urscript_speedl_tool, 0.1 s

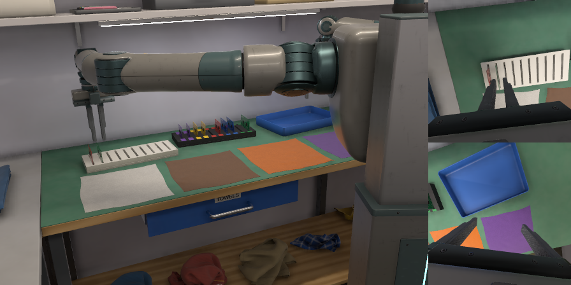R 416 375 1531, 0 100 0, 100 0 -4, 128. L -408 432 1291, 0 100 0, 91 0 42, 20. Base. Camera 534, -1 34 94, 100 4 0

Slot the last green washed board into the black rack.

speedl(in_tool([0.000, 0.000, 0.000, 0.00, 0.00, 0.00]), a=5) # right
rq_move(0) # right
speedl(in_tool([-0.005, -0.004, 0.020, 0.00, 0.00, 0.00]), a=5) # left
rq_move(216) # left
set_base([0.000, 0.000, 0.00])
